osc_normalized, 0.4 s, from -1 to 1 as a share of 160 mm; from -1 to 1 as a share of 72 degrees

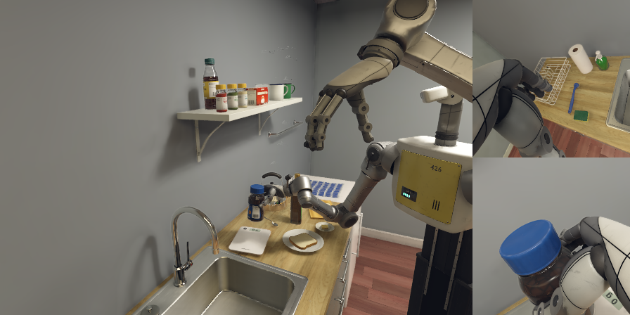R 601 -446 1142, 88 10 -47, 12 -99 1, 70, tips 11 7 134, 25 92 135, 6 93 135, -11 89 131. L 698 238 1586, 0 0 -100, -100 0 0, 104, tips 9 10 133, 25 -112 135, 6 -113 135, -11 -113 131. Camera 1035 656 1697, -29 -92 -27, -95 31 -4

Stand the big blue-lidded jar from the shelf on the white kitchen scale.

[0.096, -0.077, -0.449, 0.004, 0.043, 0.062, -0.06, 0.000, 0.000, 0.000, 0.000, 0.000, 0.000, 0.000, 0.000, 0.000, 0.000, 0.000, 0.000, 0.001, -0.007, 0.001, 0.000, 0.000, 0.000, -1.00, 0.000, 0.000, 0.000, 0.000, 0.000, 0.000, 0.000, 0.000, 0.000, 0.000, 0.000, 0.000]
